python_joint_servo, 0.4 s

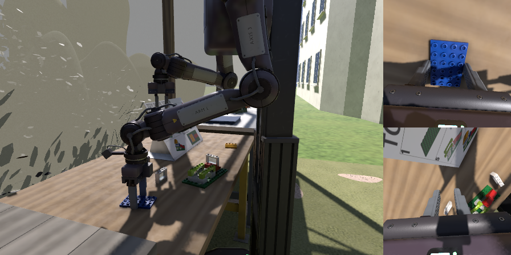R joints -13 26 -28 129 47 -111 69, 321 -189 981, 0 0 -100, -98 -19 0, 26. L joints -17 0 -8 90 6 -73 -5, 339 177 754, 0 -1 -100, -12 -99 1, 63. Torso joints 879. Base. Camera 147 837 1106, 4 -98 -19, -100 -4 -1
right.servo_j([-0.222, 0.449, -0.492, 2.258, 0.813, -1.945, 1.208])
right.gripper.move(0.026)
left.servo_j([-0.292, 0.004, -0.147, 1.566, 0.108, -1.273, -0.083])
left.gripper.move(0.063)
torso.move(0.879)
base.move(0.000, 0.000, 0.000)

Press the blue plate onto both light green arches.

right.servo_j([-0.223, 0.449, -0.492, 2.259, 0.813, -1.945, 1.209])
left.servo_j([-0.323, 0.044, -0.170, 1.659, 0.035, -1.326, -0.160])
left.gripper.move(0.053)
